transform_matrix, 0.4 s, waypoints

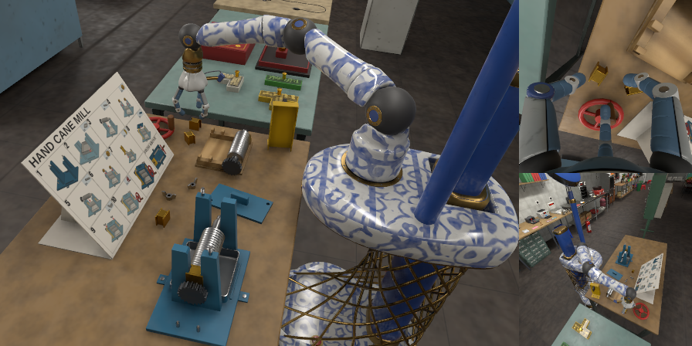R 622 -245 81, -1 1 -100, 6 100 1, 62, tips 0 -41 147, 33 19 146, -34 19 146. Base. Camera 247 861 807, 9 -76 -65, -98 -19 8
matrix: -0.998 0.063 -0.013 0.622 0.063 0.998 0.011 -0.245 0.013 0.010 -1.000 0.081; gripper: 0.062; thumb: 0.000 -0.041 0.147; index: 0.033 0.019 0.146; middle: -0.034 0.019 0.146
base: 0.000 0.000 0.000

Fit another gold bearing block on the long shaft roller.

matrix: -0.998 0.065 -0.002 0.622 0.065 0.998 0.007 -0.245 0.003 0.007 -1.000 0.082; gripper: 0.037; thumb: 0.000 -0.045 0.147; index: 0.012 0.008 0.148; middle: -0.013 0.008 0.148
